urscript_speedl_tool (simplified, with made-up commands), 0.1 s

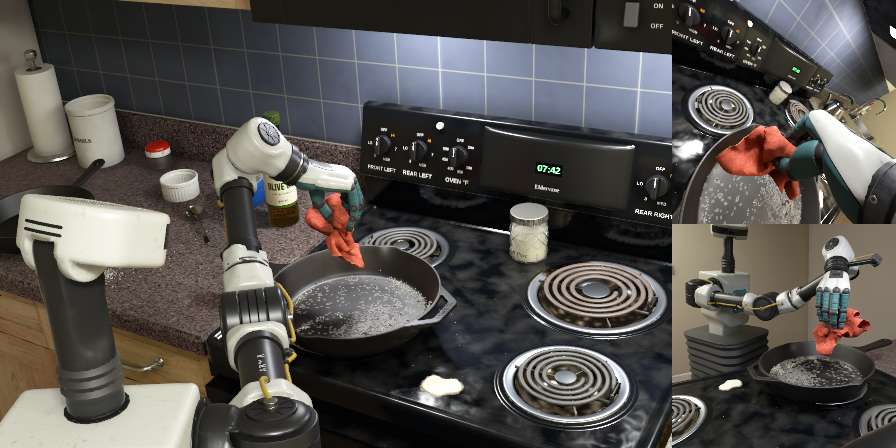R -52 715 1400, 17 99 4, 94 -17 31, 3, tips 15 34 125, 22 51 126, 4 53 126, -13 48 122, -27 49 110. Camera 1801, -4 46 89, 100 9 0

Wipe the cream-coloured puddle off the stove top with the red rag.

speedl(in_tool([0.006, -0.008, -0.003, 0.00, 0.00, 0.00]), a=5)
rq_move(255)
set_thumb([0.000, 0.000, 0.000])
set_index([0.000, 0.000, 0.000])
set_middle([0.000, 0.000, 0.000])
set_ring([0.000, 0.000, 0.000])
set_little([0.000, 0.000, 0.000])
